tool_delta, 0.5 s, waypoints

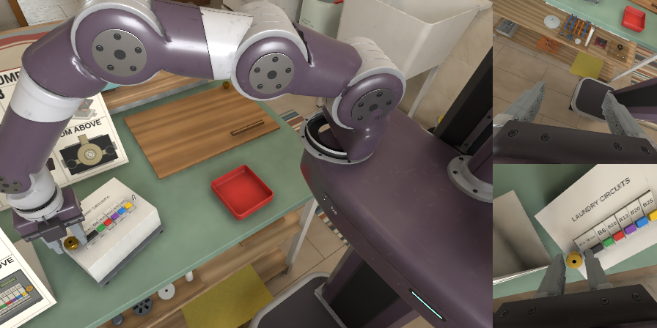R -317 583 293, 0 100 -1, 87 0 50, 33. L 198 459 -80, -43 77 47, 68 -6 73, 94. Base. Camera 1489, 4 75 66, 100 -5 0

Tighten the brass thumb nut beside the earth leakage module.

R500499500500500512467 L500500500
